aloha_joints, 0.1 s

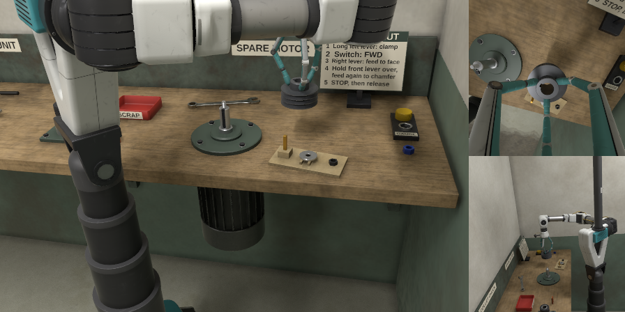R joints 86 22 -82 81 -96 96 -62, 554 -1 161, 0 -1 -100, 52 -86 1, 42, tips 0 -27 198, 24 15 199, -24 14 199. Torso joints 412. Base. Camera -168 -813 598, 46 73 -51, 83 -56 -6
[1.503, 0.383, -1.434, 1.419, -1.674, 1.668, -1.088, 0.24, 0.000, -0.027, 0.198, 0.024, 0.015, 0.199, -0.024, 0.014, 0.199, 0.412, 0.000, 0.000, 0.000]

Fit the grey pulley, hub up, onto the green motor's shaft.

[1.528, 0.339, -1.434, 1.515, -1.642, 1.689, -1.434, 0.16, 0.000, 0.010, 0.184, -0.023, -0.013, 0.175, 0.023, -0.013, 0.175, 0.412, 0.000, 0.000, 0.000]
